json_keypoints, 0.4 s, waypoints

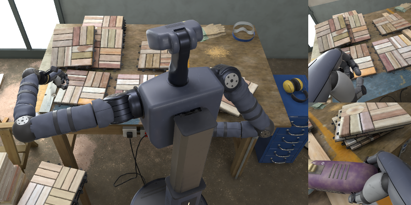R 229 -169 92, 65 27 -71, 23 -96 -15, 41, tips 12 10 127, 19 73 126, 3 60 127, -12 58 122, -28 61 109. L 472 380 323, -16 -44 -88, -94 34 0, 0, tips 18 -37 106, 19 -56 108, 6 -44 74, -10 -40 66, -21 -39 60. Base. Camera -650 366 1380, 62 -24 -75, -36 -93 1
{"right": {"points": [151.6, -201.3, 177.7, 222.2, -139.6, 96.8, 236.6, -198.4, 87.6], "thumb": [11.7, 10.4, 126.8], "index": [19.2, 73.2, 125.5], "middle": [2.6, 60.0, 127.0], "ring": [-12.2, 58.1, 121.9], "little": [-27.9, 60.6, 109.4]}, "left": {"points": [490.9, 433.3, 428.9, 462.5, 383.6, 323.0, 481.3, 376.8, 323.0], "thumb": [17.9, -37.4, 106.2], "index": [18.6, -56.2, 107.7], "middle": [6.3, -43.9, 74.4], "ring": [-9.6, -40.1, 65.9], "little": [-20.9, -38.9, 59.5]}, "base": [0.0, 0.0, 0.000]}

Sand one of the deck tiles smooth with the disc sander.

{"right": {"points": [147.7, -202.5, 178.7, 223.2, -147.1, 100.3, 234.2, -191.1, 93.2], "thumb": [19.2, 34.2, 125.7], "index": [20.2, 52.3, 119.9], "middle": [4.3, 46.3, 120.6], "little": [-28.0, 60.6, 109.4]}, "left": {"points": [489.9, 433.9, 429.2, 461.5, 384.1, 323.3, 480.3, 377.3, 323.3], "thumb": [17.7, -37.5, 106.6], "index": [18.7, -56.2, 107.4], "middle": [6.2, -43.8, 74.7], "ring": [-9.7, -39.6, 66.0], "little": [-20.7, -38.8, 59.6]}}
